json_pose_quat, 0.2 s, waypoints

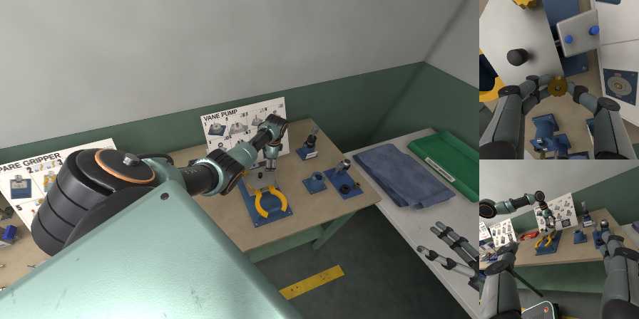R 601 -176 1147, 16 97 -16, 92 -21 -33, 126, tips 0 -75 146, 12 74 147, -12 74 147. L 599 369 971, 0 0 -100, 71 71 0, 20, tips 0 19 144, 12 -19 146, -12 -18 145. Base. Head 46 51. Camera 110 56 1701, 44 45 -77, 72 -70 0
{"right": {"position": [0.601, -0.176, 1.147], "rotation": [0.497, -0.654, -0.388, -0.418], "gripper": 0.126, "thumb": [0.000, -0.075, 0.146], "index": [0.012, 0.074, 0.147], "middle": [-0.012, 0.074, 0.147]}, "left": {"position": [0.599, 0.369, 0.971], "rotation": [0.001, 0.384, 0.923, 0.000], "gripper": 0.020, "thumb": [0.000, 0.019, 0.144], "index": [0.012, -0.019, 0.146], "middle": [-0.012, -0.018, 0.145]}, "base": [0.000, 0.000, 0.000], "head": [0.799, 0.883]}

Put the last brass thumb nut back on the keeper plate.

{"right": {"position": [0.600, -0.176, 1.147], "rotation": [0.496, -0.654, -0.388, -0.418]}, "left": {"position": [0.598, 0.368, 0.972], "rotation": [0.000, 0.564, 0.826, -0.001], "gripper": 0.005, "thumb": [0.000, -0.004, 0.134], "index": [0.012, -0.001, 0.139], "middle": [-0.012, -0.002, 0.139]}}
